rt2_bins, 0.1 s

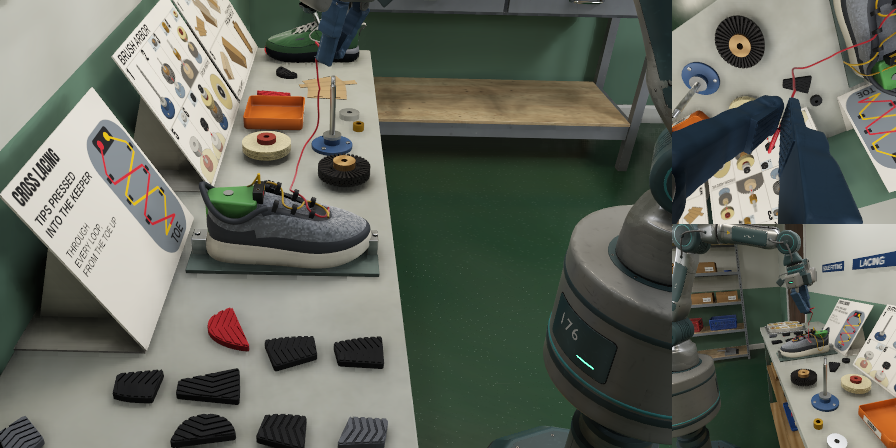R 476 -409 1121, 22 -8 -97, 88 45 17, 3. Base. Camera 849 650 1502, -29 -79 -54, -94 34 2

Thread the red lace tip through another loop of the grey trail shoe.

0 136 117 126 130 128 118 247 128 128 128
